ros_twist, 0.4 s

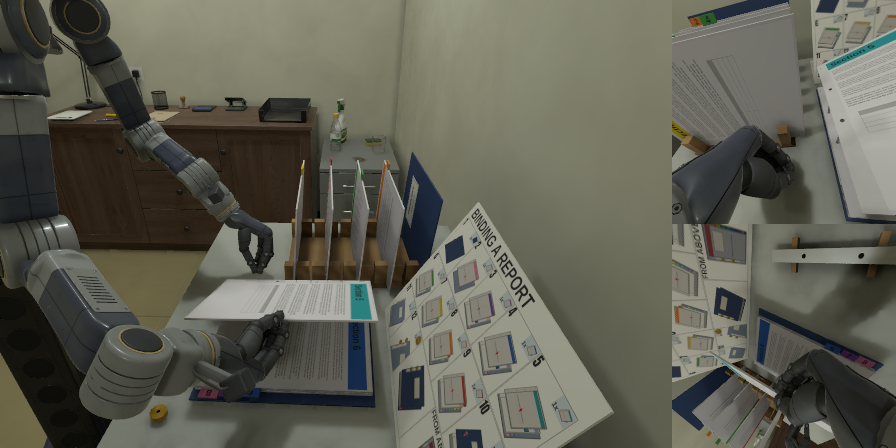R 387 -403 150, 67 74 5, 15 -7 -99, 0, tips 16 41 123, 22 55 124, 4 56 124, -12 55 121, -27 54 109. L 381 -105 50, -7 -39 -92, -99 -6 10, 0, tips 15 -42 124, 22 -51 126, 4 -49 125, -12 -51 122, -28 -53 109. Base. Camera 339 -854 561, 26 84 -48, 96 -29 1

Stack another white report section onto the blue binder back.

right_twist: {linear: {x: -0.002, y: -0.007, z: -0.023}, angular: {x: 0.05, y: 0.01, z: 0.00}}
right_gripper: {position: 0.000}
right_thumb: {thumb_x: 0.000, thumb_y: 0.000, thumb_z: 0.000}
right_index: {index_x: 0.000, index_y: 0.000, index_z: 0.000}
right_middle: {middle_x: 0.000, middle_y: 0.000, middle_z: 0.000}
right_ring: {ring_x: 0.000, ring_y: 0.000, ring_z: 0.000}
right_little: {little_x: 0.000, little_y: 0.000, little_z: 0.000}
left_twist: {linear: {x: 0.000, y: 0.000, z: 0.000}, angular: {x: 0.00, y: 0.00, z: 0.00}}
left_gripper: {position: 0.000}
left_thumb: {thumb_x: 0.000, thumb_y: 0.000, thumb_z: 0.000}
left_index: {index_x: 0.000, index_y: 0.000, index_z: 0.000}
left_middle: {middle_x: 0.000, middle_y: 0.000, middle_z: 0.000}
left_ring: {ring_x: 0.000, ring_y: 0.000, ring_z: 0.000}
left_little: {little_x: 0.000, little_y: 0.000, little_z: 0.000}
cmd_vel: {linear: {x: 0.000, y: 0.000}, angular: {z: 0.000}}
